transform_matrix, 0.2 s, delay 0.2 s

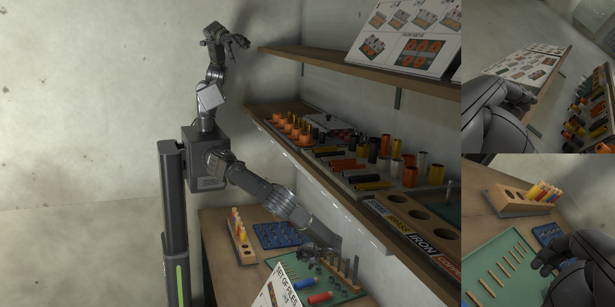R 373 -340 902, 1 24 -97, -30 93 23, 46, tips 13 10 105, 20 68 105, 5 69 105, -8 33 56, -17 33 50. L 180 -84 1701, 30 -53 -80, -18 79 -59, 81, tips 13 10 103, 18 -89 104, 3 -90 105, -11 -90 102, -24 -88 86. Base. Camera -227 -1563 1816, 23 92 -32, 97 -25 -2
right matrix: -0.955 -0.295 0.007 0.373 -0.285 0.928 0.242 -0.340 -0.078 0.229 -0.970 0.902; gripper: 0.046; thumb: 0.013 0.010 0.105; index: 0.020 0.068 0.105; middle: 0.005 0.069 0.105; ring: -0.008 0.033 0.056; little: -0.017 0.033 0.050
left matrix: -0.937 -0.185 0.296 0.180 -0.322 0.787 -0.527 -0.084 -0.136 -0.589 -0.797 1.701; gripper: 0.081; thumb: 0.013 0.010 0.103; index: 0.018 -0.089 0.104; middle: 0.003 -0.090 0.105; ring: -0.011 -0.090 0.102; little: -0.024 -0.088 0.086
base: 0.000 0.000 0.000

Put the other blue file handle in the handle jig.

right matrix: -0.982 -0.148 -0.114 0.391 -0.161 0.981 0.112 -0.369 0.095 0.128 -0.987 0.866
left matrix: -0.937 -0.185 0.295 0.180 -0.321 0.787 -0.527 -0.084 -0.135 -0.589 -0.797 1.701
